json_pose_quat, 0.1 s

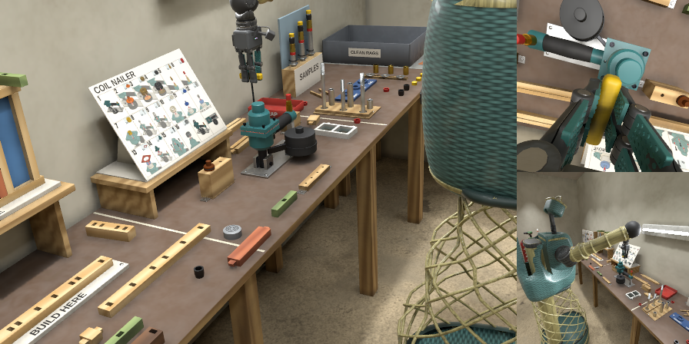R 745 -230 299, 0 0 -100, 19 98 0, 17. Base. Camera 13 1521 845, 35 -84 -42, -93 -35 -9
{"arm": {"position": [0.745, -0.230, 0.299], "rotation": [0.001, -0.098, -0.995, -0.002], "gripper": 0.017}, "base": [0.000, 0.000, 0.000]}

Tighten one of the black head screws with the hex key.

{"arm": {"position": [0.745, -0.231, 0.295], "rotation": [0.001, -0.163, -0.987, -0.002], "gripper": 0.000}}
